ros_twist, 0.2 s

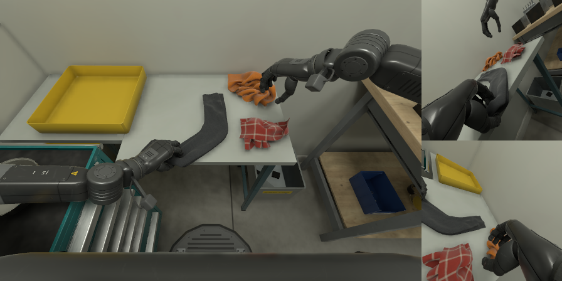R 486 -182 162, 13 11 -99, 73 66 17, 39, tips 15 20 124, 21 74 125, 4 73 125, -12 74 122, -27 76 109. L 345 117 10, 33 -24 -91, -74 54 -40, 29, tips 15 -24 125, 21 -68 126, 4 -69 125, -12 -62 122, -28 -63 109. Base. Head 0 55. Camera 71 0 529, 56 0 -83, 0 -100 0

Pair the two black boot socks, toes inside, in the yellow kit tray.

right_twist: {linear: {x: 0.000, y: 0.000, z: 0.000}, angular: {x: 0.00, y: 0.00, z: 0.00}}
right_gripper: {position: 0.039}
right_thumb: {thumb_x: 0.000, thumb_y: 0.000, thumb_z: 0.000}
right_index: {index_x: 0.000, index_y: 0.000, index_z: 0.000}
right_middle: {middle_x: 0.000, middle_y: 0.000, middle_z: 0.000}
right_ring: {ring_x: 0.000, ring_y: 0.000, ring_z: 0.000}
right_little: {little_x: 0.000, little_y: 0.000, little_z: 0.000}
left_twist: {linear: {x: -0.006, y: 0.007, z: 0.016}, angular: {x: 0.00, y: 0.00, z: 0.00}}
left_gripper: {position: 0.018}
left_thumb: {thumb_x: 0.000, thumb_y: -0.017, thumb_z: -0.005}
left_index: {index_x: 0.000, index_y: 0.024, index_z: -0.004}
left_middle: {middle_x: 0.000, middle_y: 0.016, middle_z: 0.000}
left_ring: {ring_x: 0.000, ring_y: 0.016, ring_z: 0.000}
left_little: {little_x: 0.000, little_y: 0.016, little_z: 0.000}
cmd_vel: {linear: {x: 0.000, y: 0.000}, angular: {z: 0.00}}
head: {pan: 0.00, tilt: 0.00}
